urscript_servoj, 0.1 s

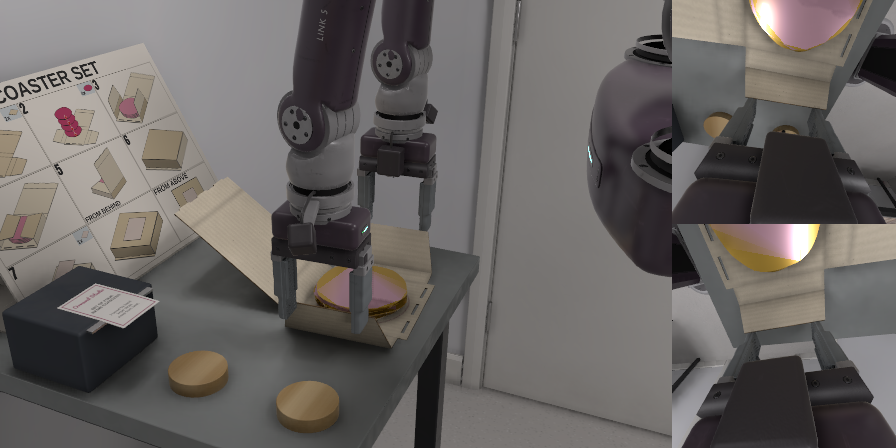R joints 4 46 24 105 8 5 -101, 394 -212 911, 0 1 -100, 100 -3 0, 75. L joints -20 45 30 92 3 13 -75, 407 57 910, -1 -1 -100, -100 4 1, 75. Torso joints 847. Base. Camera 165 723 1340, 29 -86 -42, -95 -32 0
servoj([0.0773, 0.8042, 0.4160, 1.8381, 0.1480, 0.0808, -1.7670]) # right
rq_move(52) # right
servoj([-0.3566, 0.7819, 0.5271, 1.6046, 0.0549, 0.2278, -1.3084]) # left
rq_move(52) # left
set_torso([0.847])
set_base([0.000, 0.000, 0.0000])

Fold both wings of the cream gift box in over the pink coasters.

servoj([0.0236, 0.8110, 0.4173, 1.8289, 0.1697, 0.0853, -1.7368]) # right
servoj([-0.4007, 0.8064, 0.5141, 1.5740, 0.0679, 0.2486, -1.2799]) # left
set_base([0.000, 0.000, -0.0001])
